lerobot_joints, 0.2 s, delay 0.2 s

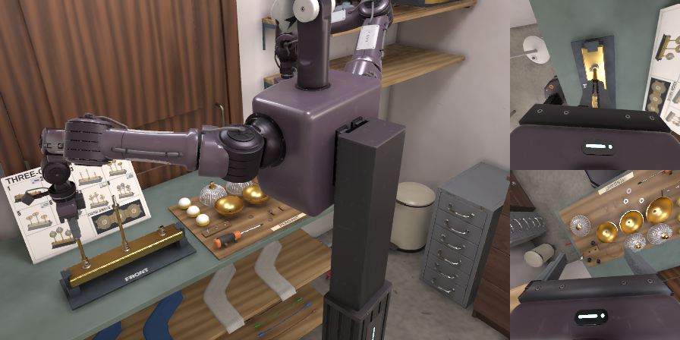R joints -23 129 23 109 -76 32 156, 424 -369 365, -7 -3 -100, 48 88 -6, 110. L joints 106 49 -130 66 -68 21 -5, 557 438 206, 0 -1 -100, 92 -38 0, 8. Torso joints 854. Base. Camera -507 747 933, 62 -61 -49, -72 -70 -4
{"right_j1.pos": -23.2, "right_j2.pos": 128.9, "right_j3.pos": 22.5, "right_j4.pos": 109.1, "right_j5.pos": -76.0, "right_j6.pos": 31.9, "right_j7.pos": 156.2, "right_grip.pos": 100, "left_j1.pos": 105.7, "left_j2.pos": 48.7, "left_j3.pos": -129.7, "left_j4.pos": 65.9, "left_j5.pos": -68.1, "left_j6.pos": 20.8, "left_j7.pos": -4.9, "left_grip.pos": 8, "t1.pos": 854.3, "forward.pos": 0.0, "left.pos": 0.0, "turn_left.pos": 0.0}

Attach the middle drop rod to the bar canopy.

{"right_j1.pos": -23.2, "right_j2.pos": 129.0, "right_j3.pos": 22.5, "right_j4.pos": 109.1, "right_j5.pos": -76.0, "right_j6.pos": 31.9, "right_j7.pos": 156.2, "right_grip.pos": 100, "left_j1.pos": 105.7, "left_j2.pos": 48.7, "left_j3.pos": -129.7, "left_j4.pos": 65.8, "left_j5.pos": -68.2, "left_j6.pos": 20.8, "left_j7.pos": -5.0, "left_grip.pos": 22, "t1.pos": 854.3, "forward.pos": 0.0, "left.pos": 0.1, "turn_left.pos": 0.0}
